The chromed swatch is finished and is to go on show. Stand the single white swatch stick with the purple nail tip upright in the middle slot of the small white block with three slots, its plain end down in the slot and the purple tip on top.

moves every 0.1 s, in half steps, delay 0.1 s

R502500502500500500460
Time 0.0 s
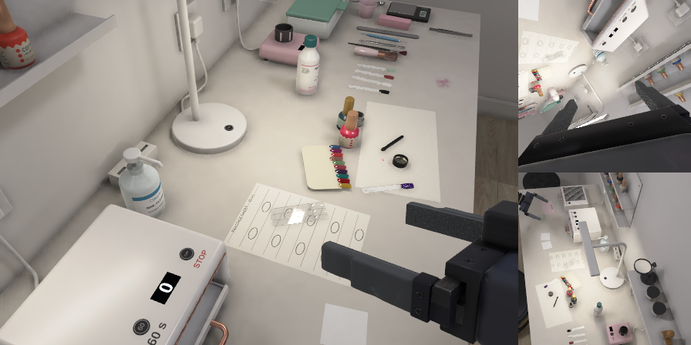C544 R523563302433538564426469441110e627498298

R508502514496506501460
R518506534489514504460
R525512551474526509460
R529516560454540518460
R528516558443550524460
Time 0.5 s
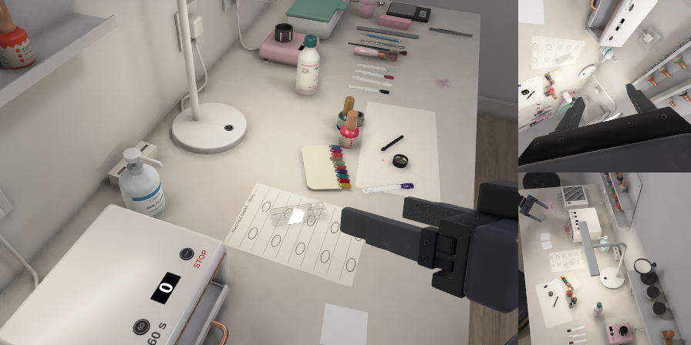C544 R526565310441545567420457458074e629498299

R527518554442552526464
R525518550444554526500
R526518548448556527500
R526520548450558527500
R525522550450560527500
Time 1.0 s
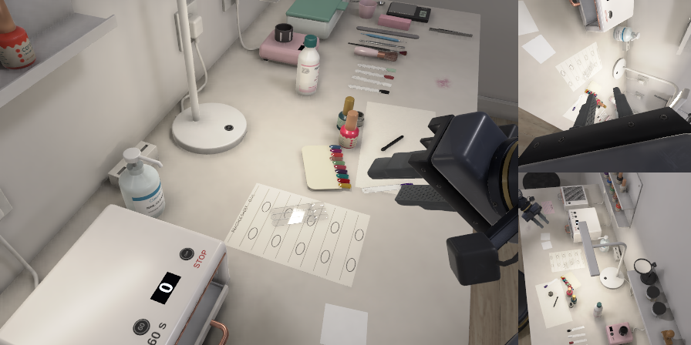C544 R533570324459567562431433527033e634499299

R523522549452562528500
R524522547454564526500
R524524547456564526500
R524526547459564525500
R522526545461566523500
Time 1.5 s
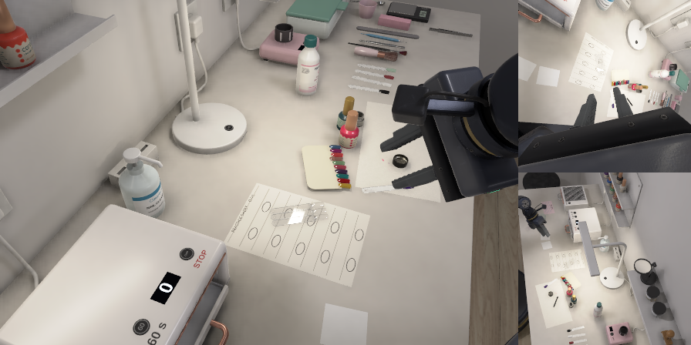C544 R539577337473583548481446582033e633498297

R522524545461566523500
R522526545463566524500
R522528543463568524500
R521528543463570524500
R521528543465570522500
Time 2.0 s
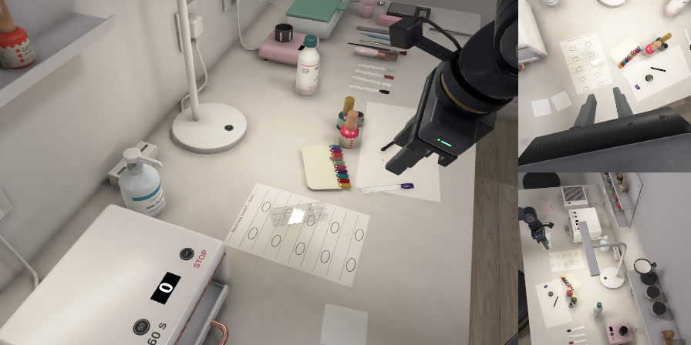C544 R545584349478593530546483587033e628498298

R521530541465568522500
R519530538463570522500
R519530538464570520500
R517530538464570520500
R518530536464570520500
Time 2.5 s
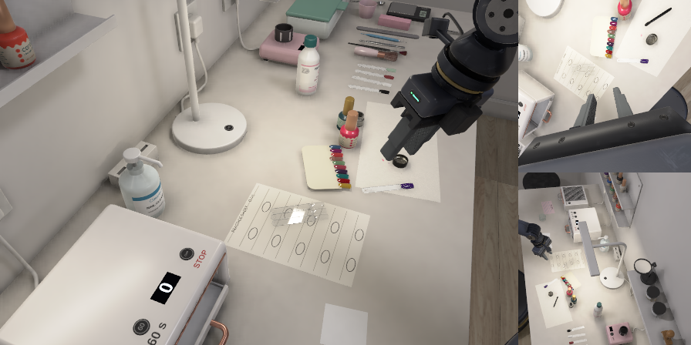C544 R550593360473595513590520539033e622499302

R518532532464570518500
R516532532464570518500
R514532531464570518500
R515534529462570517500
R515534527460568517500
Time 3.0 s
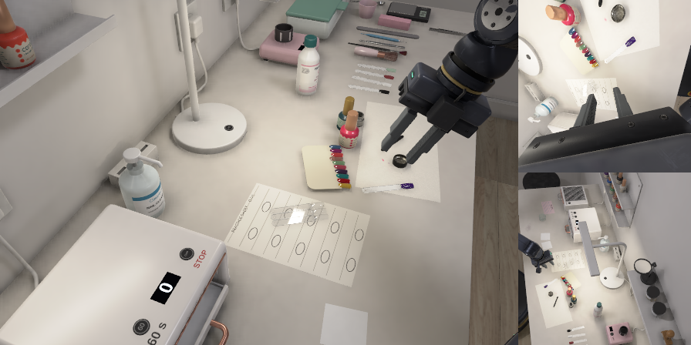C544 R554601369461592501587537467033e618500311

R514534525461568515500
R512534523459568515500
R512536523459568515500
R512538523459568515500
R511544518461560511500
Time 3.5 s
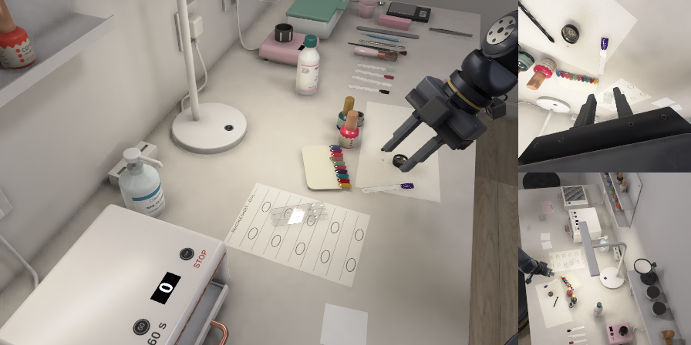C544 R557611376447584496540522411033e615503323

R509548516467544504500
R506546511476526500500
R503538507486510499500
R502524500
R502510500
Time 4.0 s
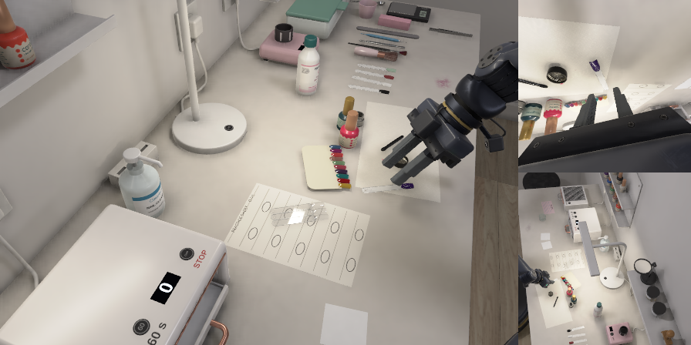C544 R558623379443582493512500401033e612508336

hold
hold
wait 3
R502496498
hold
hold
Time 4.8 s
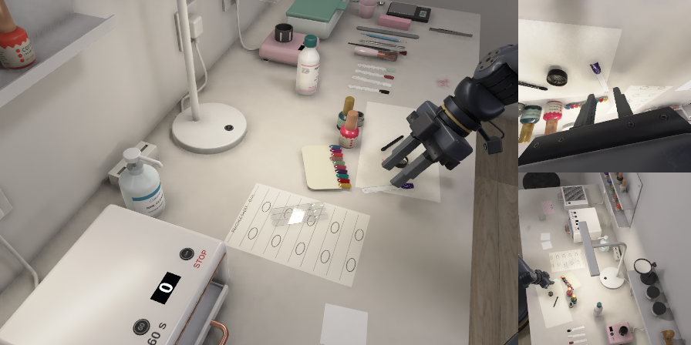C544 R559624379443582493513500401033e612508337

hold
R500500500500502500487
R502504498
R502508498500500500500
R502510498
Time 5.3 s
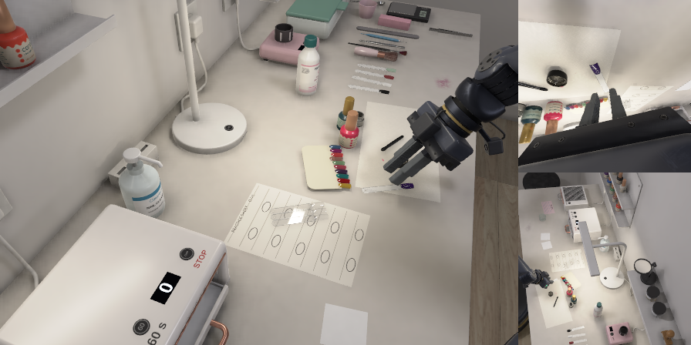C544 R559624379443582493512500401020e612508336

R504510499500498500500
R504510499
R504510499
R502510498
R502510498
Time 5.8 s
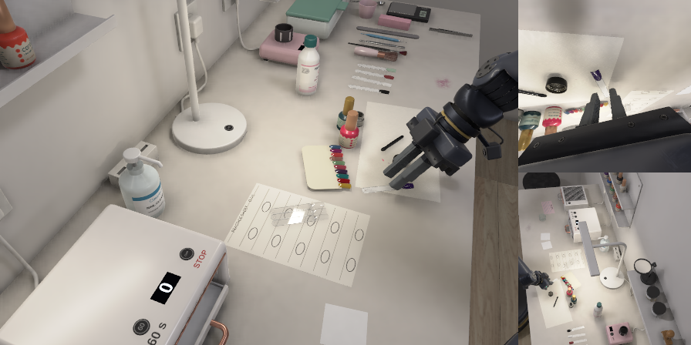C544 R559627379443582493513500401020e611510339

R504510499
R504510499
R502510500
R500510500
R500508500
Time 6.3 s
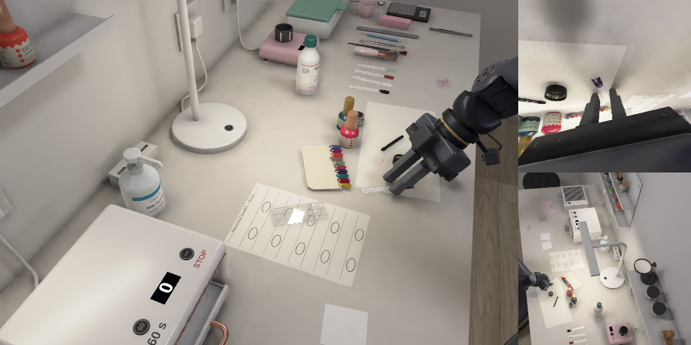C544 R560630379443582493513500401020e610511341

R502500500
hold
R500500498
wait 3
R500498500
R500498502
hold
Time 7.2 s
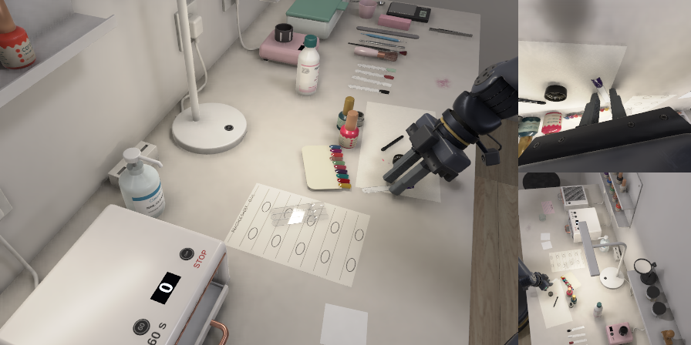C544 R560630379443582493513500401020e610511341

R502500500
R502500500500498500497
hold
R500500500500500500497
hold
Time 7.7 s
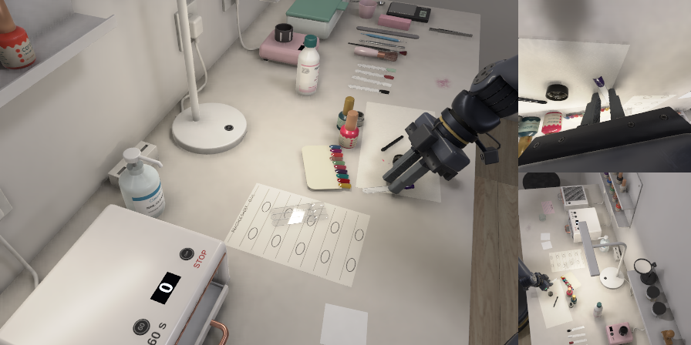C544 R560630379443582492514500401017e610511342

R500500498500500500497
hold
hold
hold
R502502500
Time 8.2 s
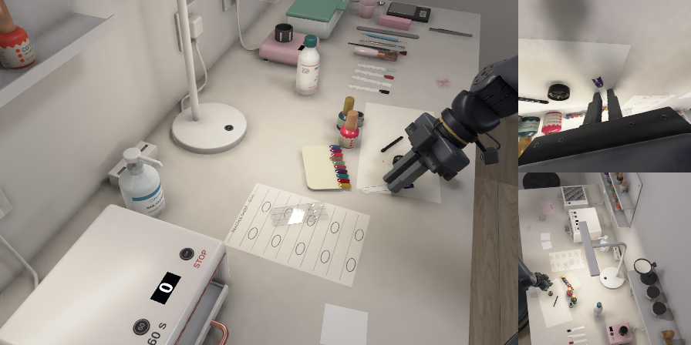C544 R560630379443582492514500401012e610511341

hold
hold
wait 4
R500496498
R502490498
R502482500
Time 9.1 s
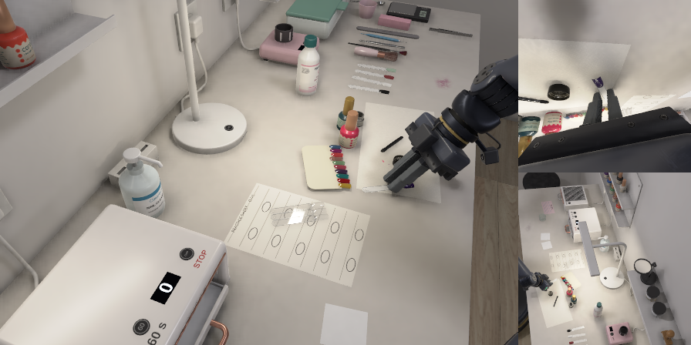C544 R560629379443582492514500401012e610511341

R502476500
R500480500
R500490500
hold
hold
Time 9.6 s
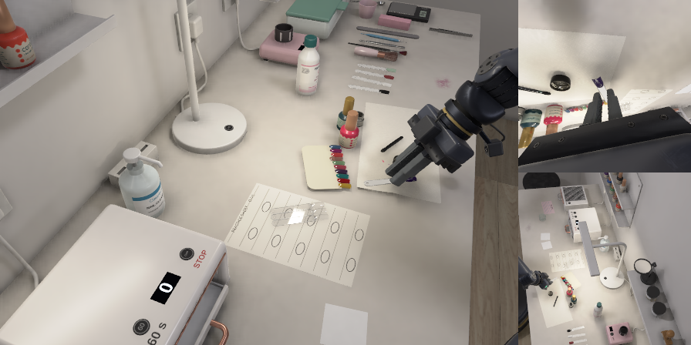C544 R560626379443582492514500401012e612509338

hold
hold
R496478499504496499500
R490456500510490500500
R484452501524478500500
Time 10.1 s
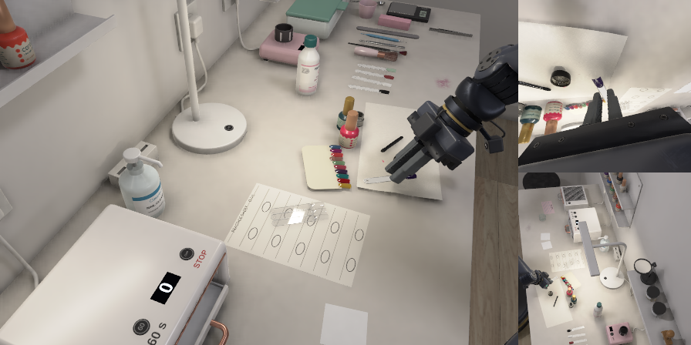C544 R559623379444582493516502401012e612509337

R477460502535466498500
R473466501541460498500
R471470503541460500500
R469472504541460500500
R465474504541460498500
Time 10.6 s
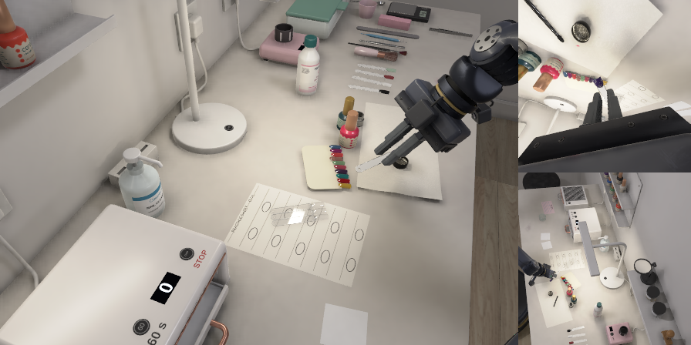C544 R552613380445584503546533418012e612504327

R461474503541462500500
R457476504541460500500
R452478505541460500500
R450478505541460500500
R448480505541462500500
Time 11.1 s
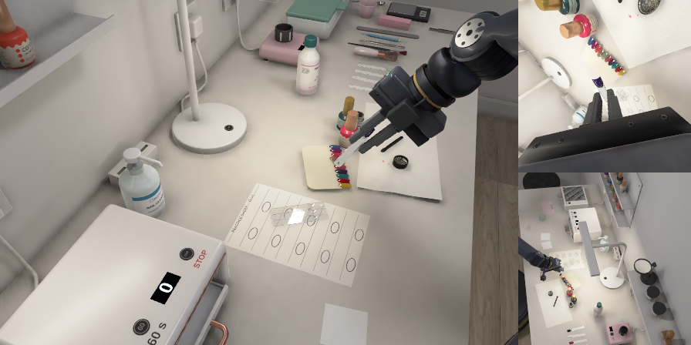C544 R540606381443581514571557458012e611503322

R446482506541462500500
R444482506541460500500
R444484506541460498500
R440484505543460500500
R438486505541460500500
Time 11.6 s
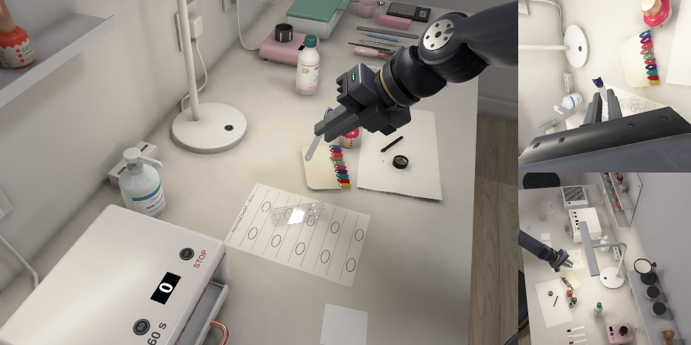C544 R524602383438575522578562510012e606504322

R438486507541460500500
R438488507541460500500
R438490507541462500500
R436488506541460500500
R436490506541460500500
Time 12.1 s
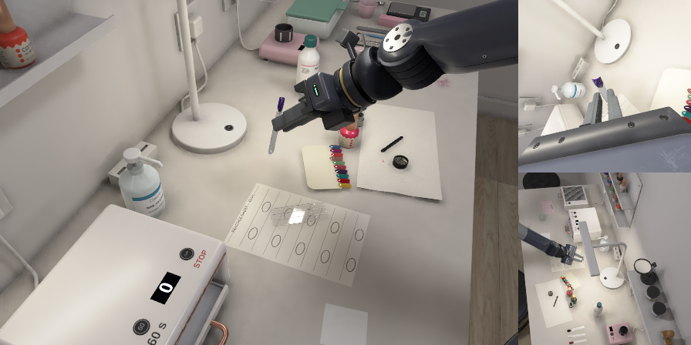C544 R507599384430567525566547559012e598508325

R436492506543460500500
R436492506543460500500
R434492506541460500500
R421494508537464499500
R409498509531472500500
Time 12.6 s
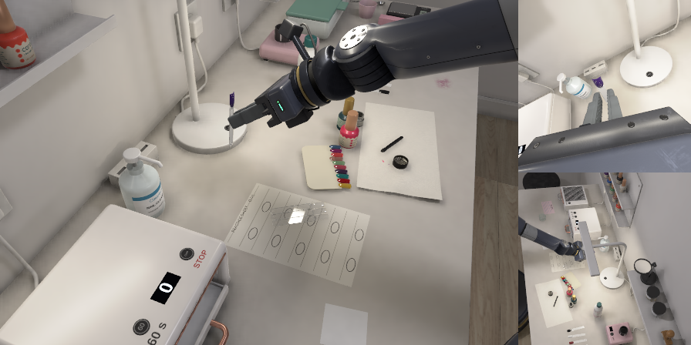C544 R488597386422559522538517591012e589513330

R400500510518484501500
R396504511506494501500
R397510509
R399516509
R413522510
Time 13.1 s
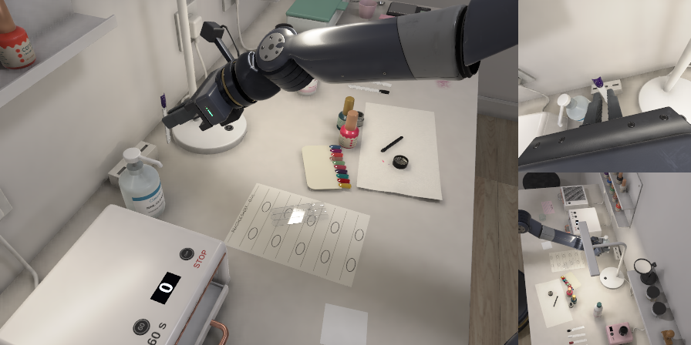C544 R460599389420557519528506596012e572527335

R429526509
R454526508
R473524505
R487518502
R496512501500500500500
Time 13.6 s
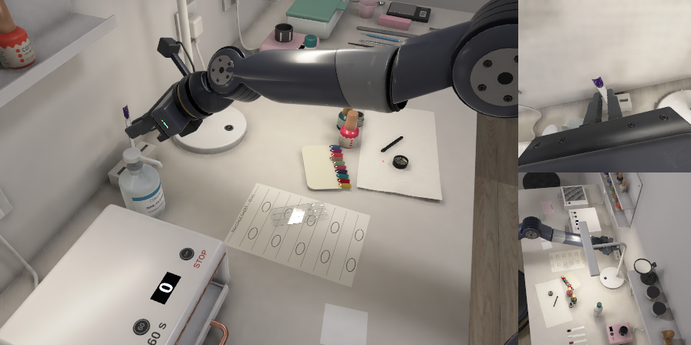C544 R445607391420557520528506596012e561543339

R500502500
hold
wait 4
R504496499
hold
hold
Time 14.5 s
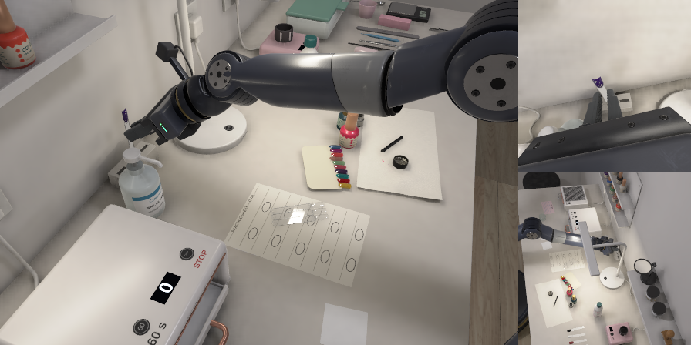C544 R445608391420557520528506596012e560545339

hold
R500500500
R498504500502500500500
R498506500
R498508498
R500508498
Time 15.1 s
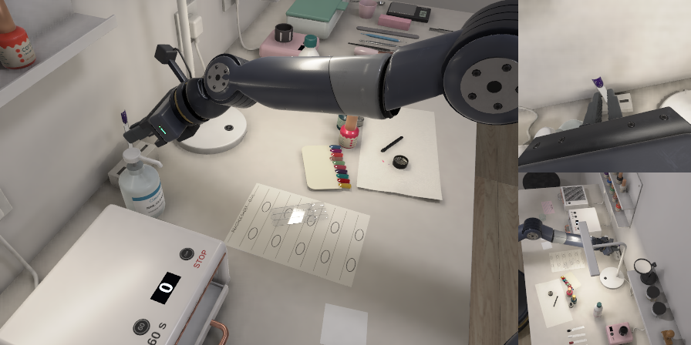C544 R444609391420557520528506596012e559545339

R502508498
R504508501
R502508500
R502508498
R502508498
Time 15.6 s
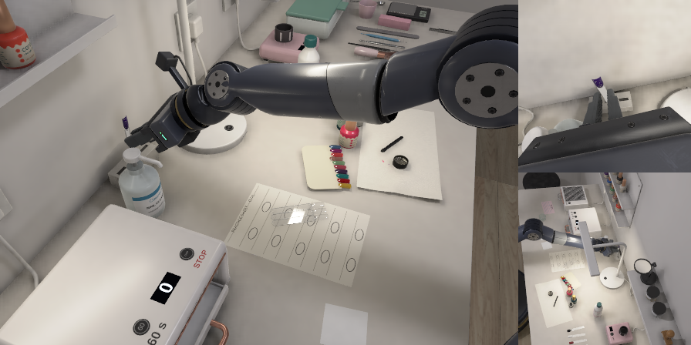C544 R444612391420557520528506596012e558547340

R504510499
R502510498
R502508498
R502508498
R502508500
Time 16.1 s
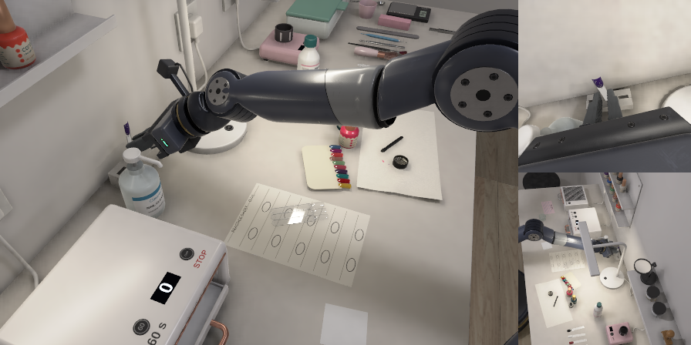C544 R444615391420557520528506596012e558548340

R502506500
R502504498
R502502498
R502502498
hold
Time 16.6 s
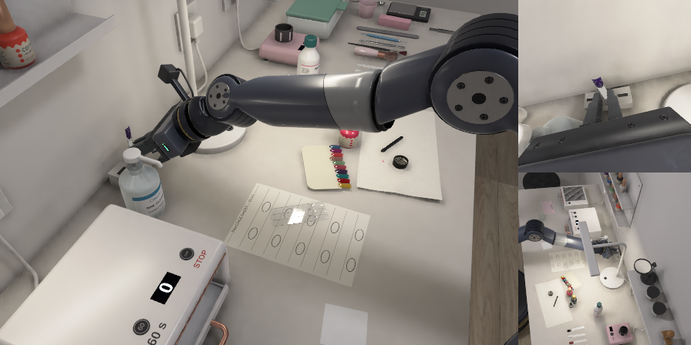C544 R444617391420557520528506596012e557549340

R504502499
R502504498
R502504500500500498500
R502502500
R502500498
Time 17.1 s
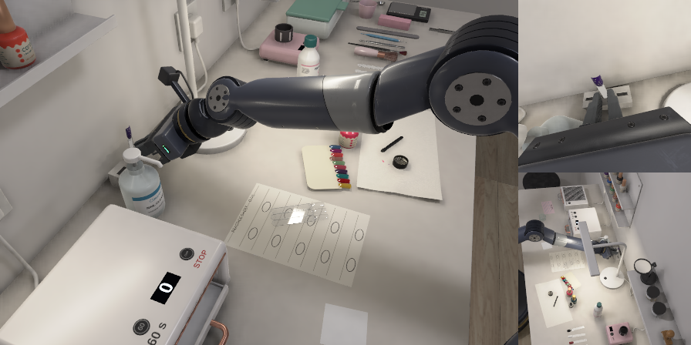C544 R444618391420557520528505596013e557550340

R502500498
hold
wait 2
R502498498500500500518
hold
hold
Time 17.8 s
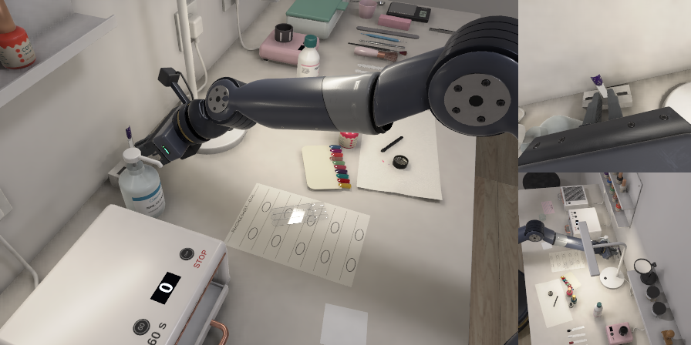C544 R444619391421557520528505596018e557550340

hold
hold
R502496500
R508492500
R519484495
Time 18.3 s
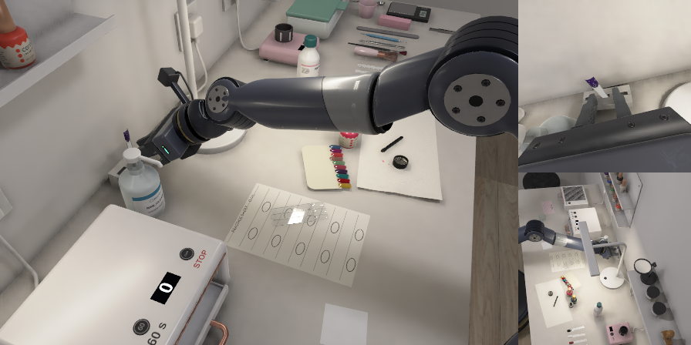C544 R444619391421557520528505596030e557550340

R532468492
R543452488
R551438487
R551430487
R543432490
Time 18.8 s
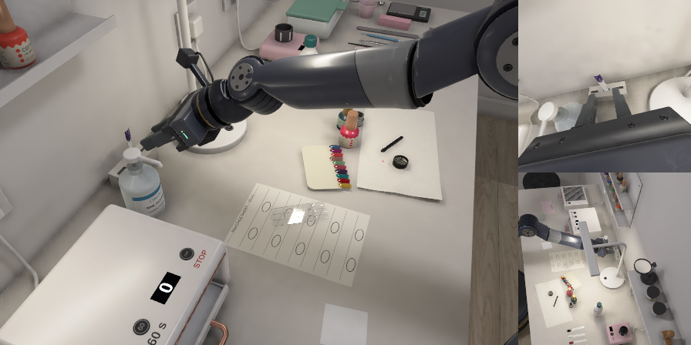C544 R454607389420557520528505596030e564538338

R530442491
R519460495
hold
hold
hold
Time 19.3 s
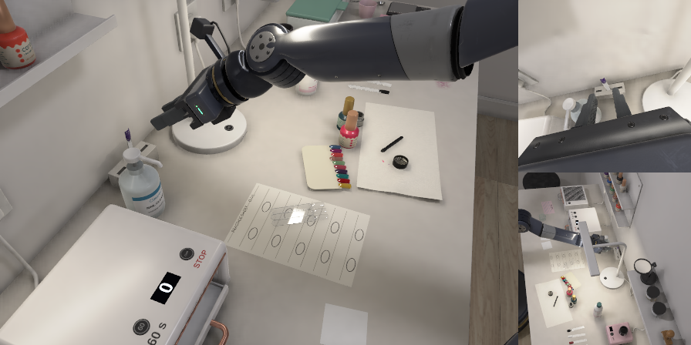C544 R460597387421557520528505596030e571528334

R502496498
hold
hold
hold
hold
hold
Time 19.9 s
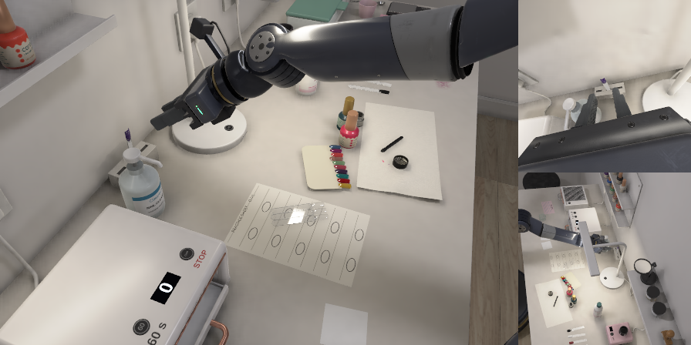C544 R460597387421557520528505596030e571528334

hold
hold
hold
hold
hold
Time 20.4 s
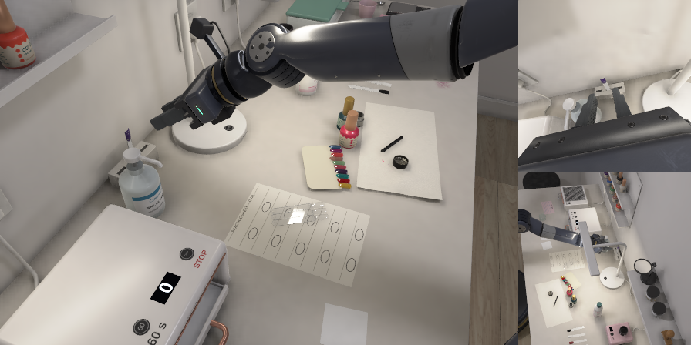C544 R460597387421557520528505596030e571528334

done
